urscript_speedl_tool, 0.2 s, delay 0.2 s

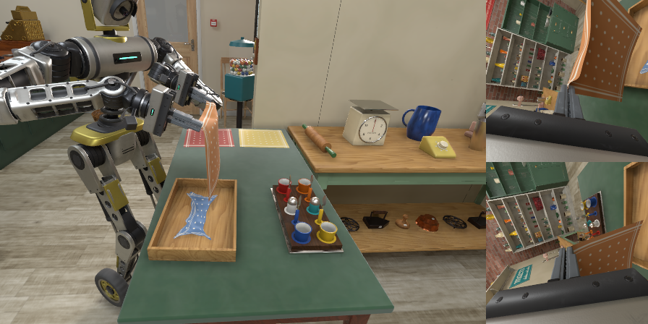R -106 232 631, 94 35 -2, -34 94 1, 1. L -103 232 870, 86 32 -39, -34 94 1, 2. Base. Camera 543, 2 46 89, 100 -4 0

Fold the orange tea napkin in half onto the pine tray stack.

speedl(in_tool([0.099, 0.037, -0.063, 0.00, 0.00, 0.00]), a=5) # right
rq_move(249) # right
speedl(in_tool([0.116, 0.036, -0.024, 0.00, 0.00, 0.00]), a=5) # left
rq_move(254) # left
set_base([0.000, 0.000, 0.00])
